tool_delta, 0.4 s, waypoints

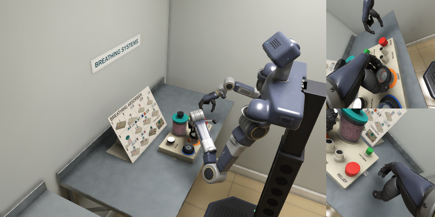R 328 1000 1485, 0 100 -1, -98 0 20, 50, tips 15 14 124, 24 79 125, 7 80 125, -9 40 66, -21 39 59. L 228 1003 1227, 1 100 0, -11 0 -99, 60, tips 15 -9 124, 21 -83 125, 4 -85 125, -13 -80 121, -27 -88 110. Base. Camera 1928, 2 56 83, 100 -3 0

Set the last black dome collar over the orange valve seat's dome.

R500500500t500500500i500500500m500500500r500500499l500500499 L500500505500500500485t501479498i499511499m500507499r501502500l500499500 B500500500
